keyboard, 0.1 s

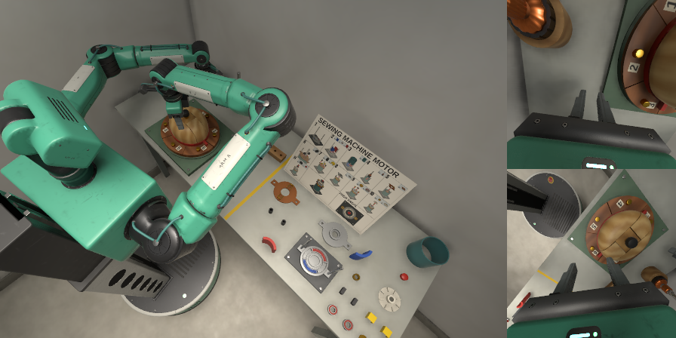R -239 752 608, 0 100 1, -14 -1 99, 58. L -191 914 922, -1 100 0, -70 0 -71, 22. Base. Camera 1015, 4 88 47, 100 -4 0

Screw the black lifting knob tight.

R> s1
